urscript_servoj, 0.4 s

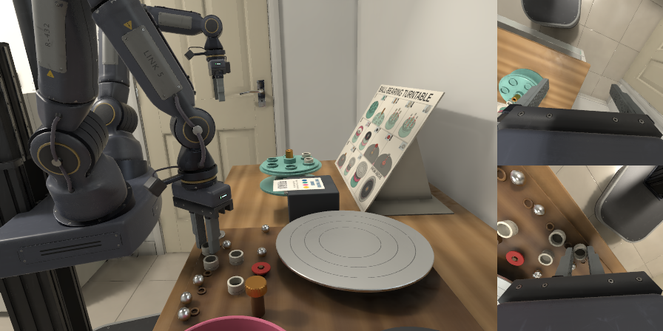R joints 8 17 -16 135 -34 25 -31, 288 -304 31, 0 0 -100, -63 77 0, 24. L joints -16 7 -13 97 -19 78 8, 402 263 267, 0 0 -100, 0 100 0, 110. Torso joints 466. Base. Camera 282 -843 329, 17 95 -28, 98 -20 -8
servoj([0.1367, 0.2896, -0.2718, 2.3565, -0.6018, 0.4392, -0.5399]) # right
rq_move(198) # right
servoj([-0.2825, 0.1195, -0.2185, 1.7016, -0.3314, 1.3595, 0.1414]) # left
rq_move(0) # left
set_torso([0.466])
set_base([0.000, 0.000, 0.0000])

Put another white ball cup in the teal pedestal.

servoj([-0.0212, 0.2534, -0.1765, 2.2761, -0.5242, 0.6294, -0.4065]) # right
rq_move(255) # right
servoj([-0.2822, 0.1209, -0.2186, 1.7005, -0.3311, 1.3595, 0.1410]) # left
set_base([0.000, 0.000, 0.0003])
